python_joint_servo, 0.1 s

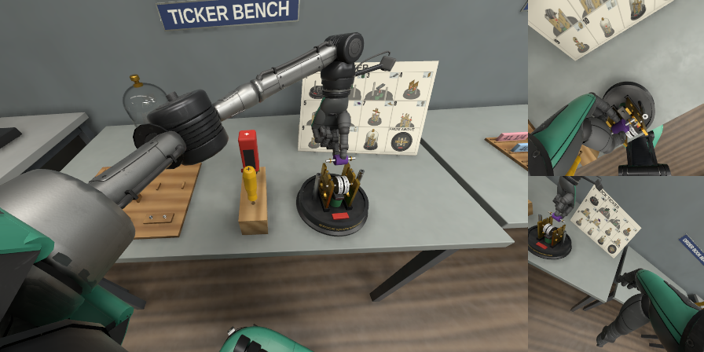R joints 27 67 21 120 83 -100 6, 417 -360 1097, 0 -1 -100, 94 35 0, 96, tips 15 -12 123, 21 106 124, 4 106 125, -13 107 122, -28 104 102. L joints 91 13 -69 55 85 -106 69, 544 28 968, -68 -35 -64, -57 -30 77, 9, tips 16 -30 124, 16 -63 125, 7 -45 63, -10 -43 56, -22 -42 51. Torso joints 230. Base. Head 24 38. Camera 139 34 1283, 62 32 -71, 40 -92 -6
right.servo_j([0.479, 1.161, 0.366, 2.095, 1.450, -1.743, 0.103])
right.gripper.move(0.096)
right.move_thumb(0.015, -0.012, 0.123)
right.move_index(0.021, 0.106, 0.124)
right.move_middle(0.004, 0.106, 0.125)
right.move_ring(-0.013, 0.107, 0.122)
right.move_little(-0.028, 0.104, 0.102)
left.servo_j([1.582, 0.225, -1.210, 0.955, 1.485, -1.853, 1.206])
left.gripper.move(0.009)
left.move_thumb(0.016, -0.030, 0.124)
left.move_index(0.016, -0.063, 0.125)
left.move_middle(0.007, -0.045, 0.063)
left.move_ring(-0.010, -0.043, 0.056)
left.move_little(-0.022, -0.042, 0.051)
torso.move(0.230)
base.move(0.000, 0.000, 0.000)
head.move(0.413, 0.668)

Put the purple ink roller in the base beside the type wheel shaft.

right.servo_j([0.478, 1.160, 0.368, 2.096, 1.450, -1.744, 0.103])
left.servo_j([1.550, 0.227, -1.213, 0.968, 1.472, -1.822, 1.207])
left.gripper.move(0.000)
left.move_thumb(0.018, -0.048, 0.119)
left.move_index(0.019, -0.046, 0.119)
left.move_ring(-0.010, -0.044, 0.055)
left.move_little(-0.021, -0.041, 0.052)
